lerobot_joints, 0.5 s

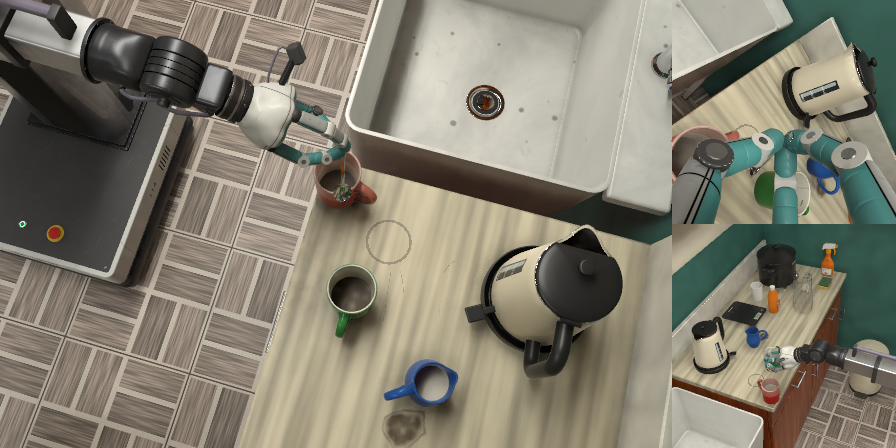R joints -88 87 87 8 -31 54, 58 824 230, -4 86 -52, 88 28 38, 0, tips 0 -8 146, 6 5 146, -5 5 146. Torso joints 727. Camera 378 922 1074, -24 -8 -97, -28 96 -1
{"j1.pos": -88.2, "j2.pos": 86.6, "j3.pos": 86.6, "j4.pos": 7.9, "j5.pos": -31.3, "j6.pos": 54.4, "grip.pos": 0, "thumb_x.pos": 0.0, "thumb_y.pos": -8.5, "thumb_z.pos": 146.5, "index_x.pos": 6.3, "index_y.pos": 5.1, "index_z.pos": 146.4, "middle_x.pos": -5.5, "middle_y.pos": 4.7, "middle_z.pos": 145.6, "t1.pos": 727.2}

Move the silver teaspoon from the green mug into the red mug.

{"j1.pos": -92.6, "j2.pos": 75.4, "j3.pos": 75.4, "j4.pos": 0.9, "j5.pos": -31.0, "j6.pos": 62.6, "grip.pos": 0, "thumb_x.pos": 0.0, "thumb_y.pos": 3.3, "thumb_z.pos": 139.9, "index_x.pos": -4.9, "index_y.pos": -4.1, "index_z.pos": 139.0, "middle_x.pos": 5.8, "middle_y.pos": -3.2, "middle_z.pos": 138.3, "t1.pos": 727.2}
